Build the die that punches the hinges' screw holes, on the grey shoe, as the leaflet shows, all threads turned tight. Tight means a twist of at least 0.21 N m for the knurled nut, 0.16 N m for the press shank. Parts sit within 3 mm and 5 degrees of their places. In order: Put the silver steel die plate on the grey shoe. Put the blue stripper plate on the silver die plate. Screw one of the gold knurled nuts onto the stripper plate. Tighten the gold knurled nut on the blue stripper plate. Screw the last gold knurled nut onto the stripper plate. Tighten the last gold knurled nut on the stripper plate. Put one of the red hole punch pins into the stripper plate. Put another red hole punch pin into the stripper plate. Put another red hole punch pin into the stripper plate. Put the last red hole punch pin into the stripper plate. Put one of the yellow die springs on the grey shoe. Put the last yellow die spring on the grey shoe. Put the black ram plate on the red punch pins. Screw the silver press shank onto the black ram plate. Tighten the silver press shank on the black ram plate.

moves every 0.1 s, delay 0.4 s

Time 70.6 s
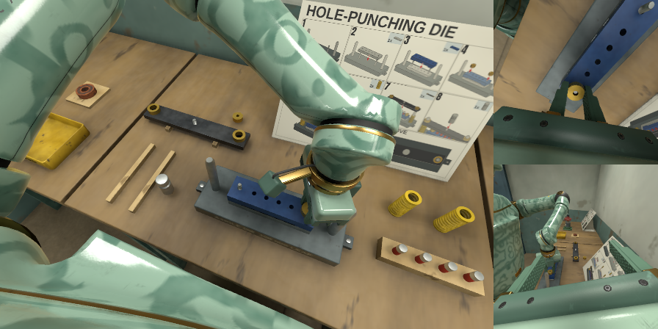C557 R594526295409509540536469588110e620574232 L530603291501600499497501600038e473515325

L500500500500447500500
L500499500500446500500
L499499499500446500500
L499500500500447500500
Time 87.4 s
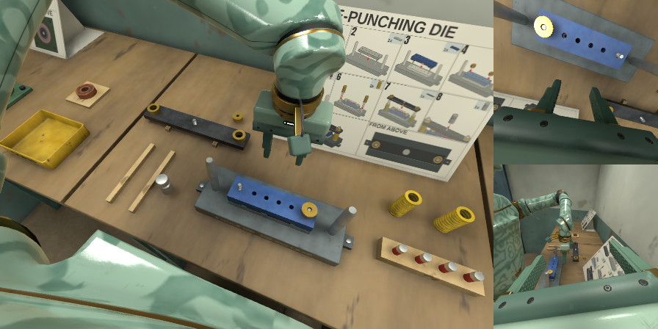C557 R594526295409509540536469588110e620574231 L518593317501600499402502522050e450513330

L493499515500482500500
L493500515501482500500
L493500516501481500500
L492500517500481500500
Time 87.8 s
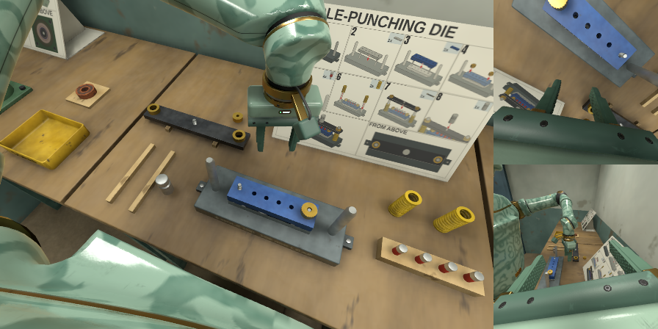C557 R594526295409509540536469588110e620574231 L515593323502600499400502492050e446514330

L492500516500482500500
L492500516500482500500
L493500515500481500500
L493501515500481500500
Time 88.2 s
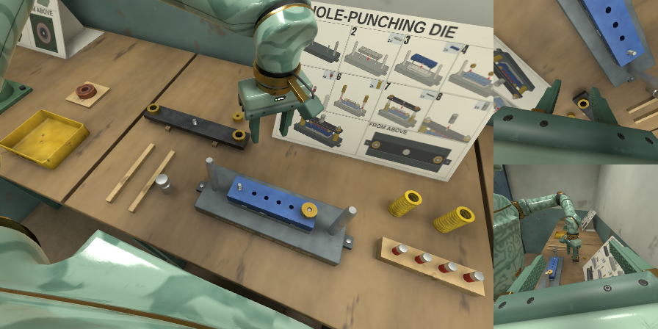C557 R594526295409509540536469588110e620574232 L513593330502600499405501467050e443515330

L493502514500481500500
L493502514500481501500
L493503513500482501500
L494504513501482500500
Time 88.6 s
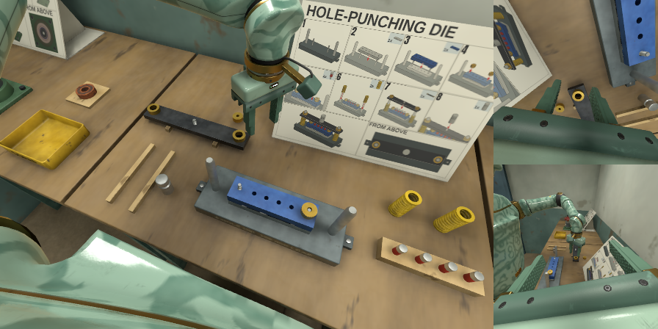C557 R594526295409509540536469588110e620574231 L509594338502600499421501439050e439517331

L494505514501481500500
L493505514500481500500
L493506515500482500500
L493508515500482500500
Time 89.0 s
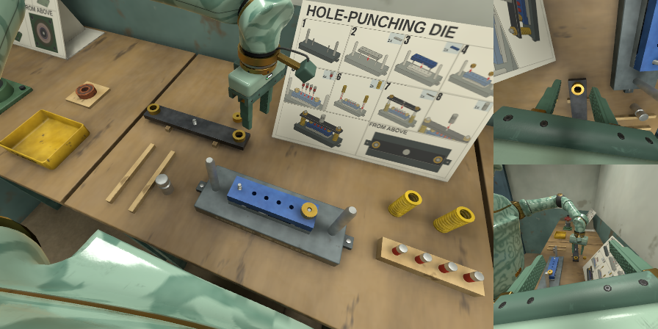C557 R594526295409509540536469588110e620574231 L506595344501600499442500419050e437519331

L493509515500481500500
L493510515501481500500
L493511514501481500500
L493511513500482500500
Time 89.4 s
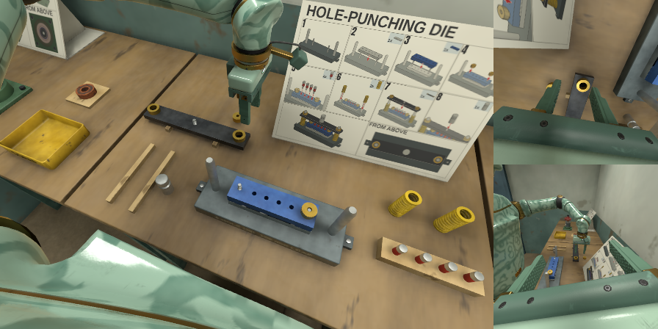C557 R594526295409509540536469588110e620574231 L503598350501600499465500406050e436521331

L494511512500482500500
L494512511500481500500
L495512511500481500500
L495512512501482500500
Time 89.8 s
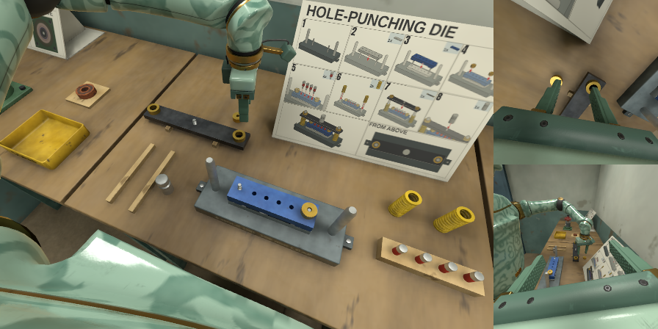C557 R594526295409509540536469588110e620574231 L500604357501600499497499400050e435526332

L495512512501482500500
L494511511500483500500
L496508508500487500500
L497505505500491500500
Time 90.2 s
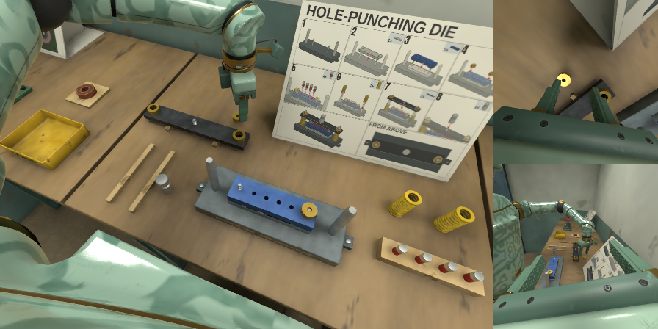C557 R594526295409509540536469588110e620574231 L498609363501600500526499403050e435530332

L499502502
L500501500501499500500
hold
L499499500500500500500
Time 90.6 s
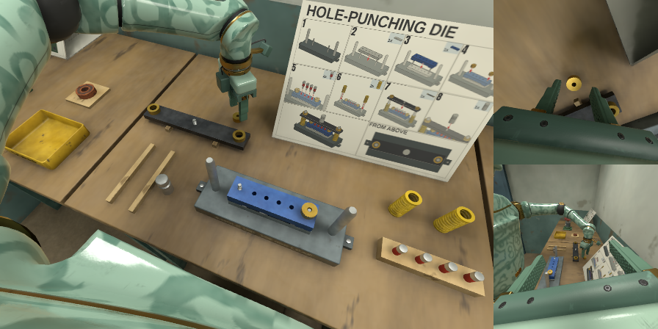C557 R594526295409509540536469588110e620574231 L496613367501600499546499411050e436533333

hold
hold
L499507499
L499514499
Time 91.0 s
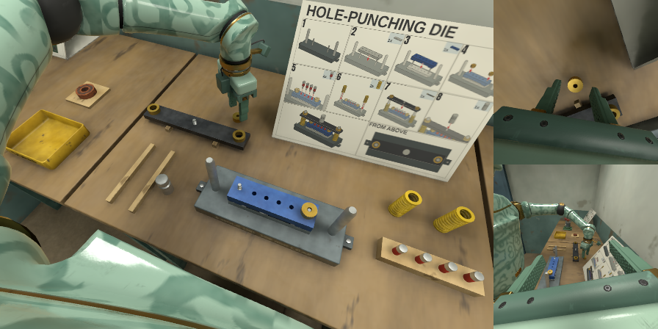C557 R594526295409509540536469588110e620574231 L496614367501600500547499412050e436534333

L499515499
L500513499
L500507499
L500501500
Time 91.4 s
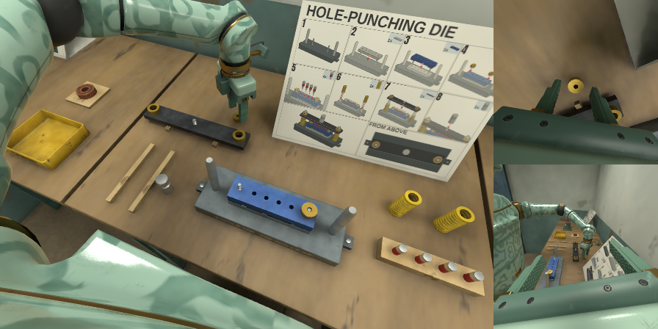C557 R594526296409509540536469588110e620574232 L495616367501600500547499411050e436534333

hold
L500500499500500500470
hold
hold
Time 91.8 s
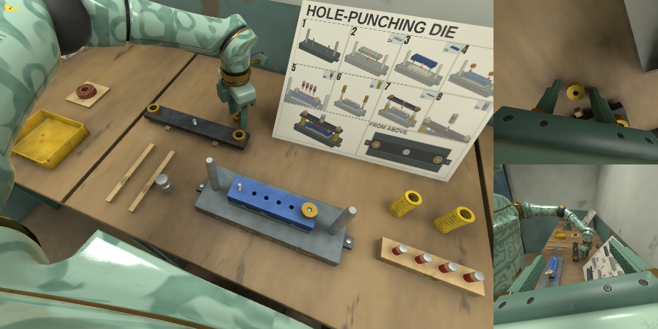C557 R594526295409509540536469588110e620574232 L495620367501600500546499411050e436538333

hold
hold
L499499500500500500492
hold
hold
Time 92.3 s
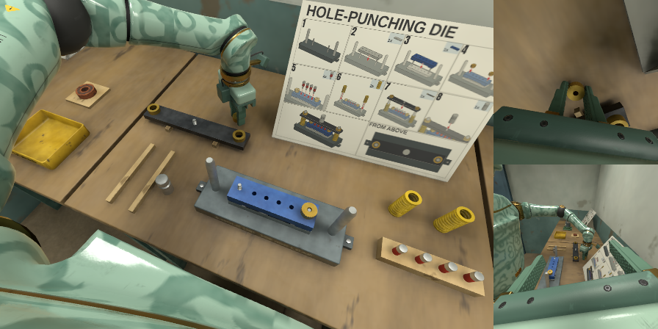C557 R594526295409509540536469588110e620574231 L495620367501600500546499411027e436538333

hold
L500491499
L500481499
L500475499
L500473495
L501471487500498500500
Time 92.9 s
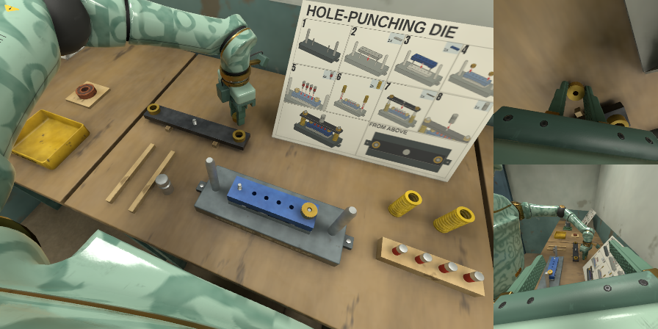C557 R594526295409509540536469588110e620574231 L495619367501600500546499411027e436537333

L501471478500495500500
L501472467500494500500
L501474458499493500500
L501479453499492501500
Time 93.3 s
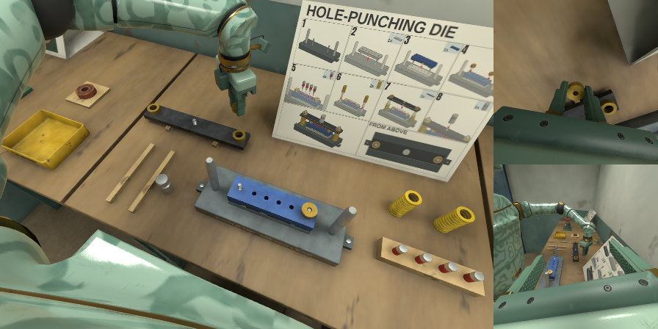C557 R594526295409509540536469588110e620574231 L496607364501600500548499412027e433530332

L502485450499491501500e492487496
L503492448499491500500
L502497447499492500500
L502500446499492500500
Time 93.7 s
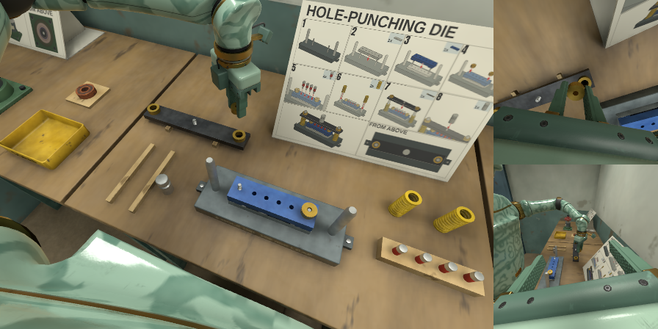C557 R594526295409509540536469588110e620574232 L496597350502600500556499417027e428524331

L502501447499492500500
L502500450499493500500
L502501456499494500500
L502506471499496500500
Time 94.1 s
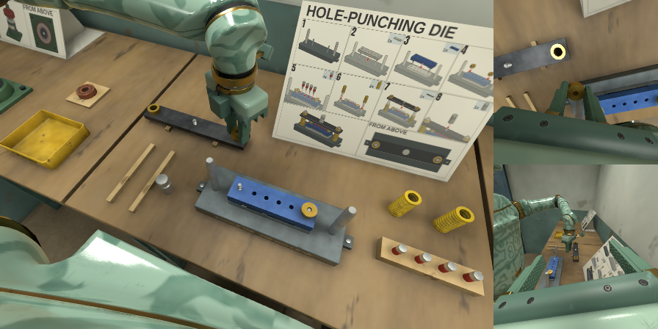C557 R595526296409509540536469588110e620574231 L497594327501600500566499425027e426521330

L501510485
L500507494500499500500
L500502498
hold
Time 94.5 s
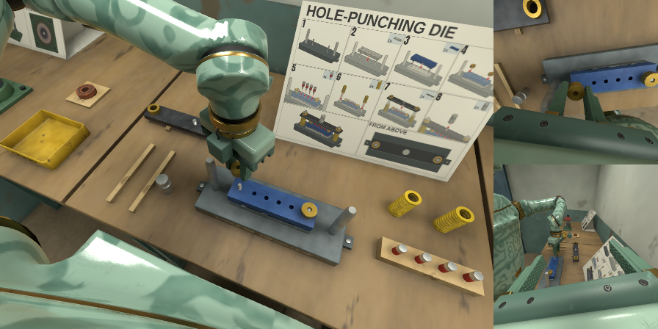C557 R594526296409509540536469588110e620574232 L498595306501600499573499432027e431523331

hold
L500503500
L500507499
L500507499
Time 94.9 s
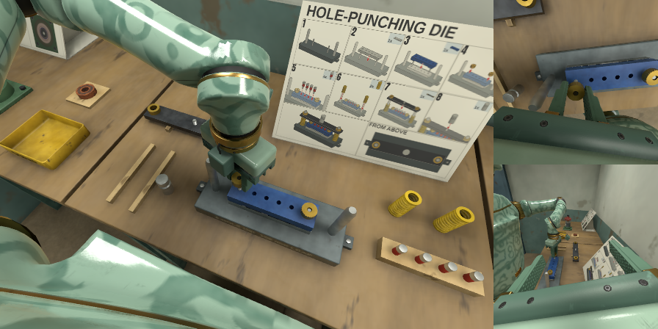C557 R595526296409509540536469588110e620574232 L498597304501600499574499433027e432524331

L500507500
L500507500
L500506500
hold
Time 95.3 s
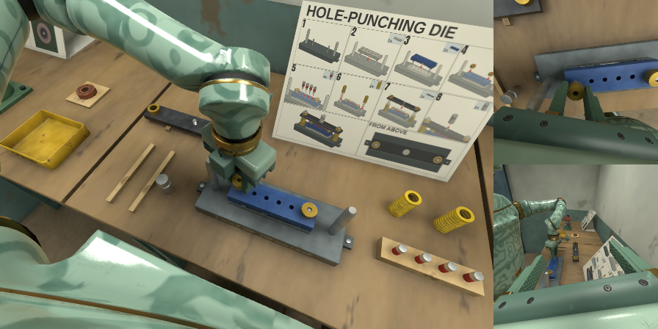C557 R595526296409509540536469588110e620574231 L498600304501600499574499433027e433526332

hold
L500501499500522500500
L500501499500543499500e502488499
L500501499500550499500
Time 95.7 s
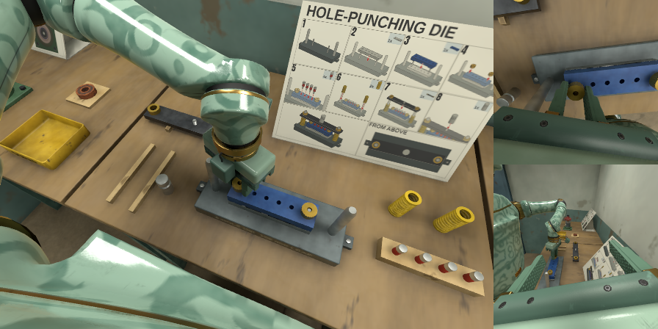C557 R595526296409509540536469588110e620574231 L498602304501600499574499433027e433527332

L500501499500551500500
L500501499500552500500
L500501500500552500500
L499500500500551500500
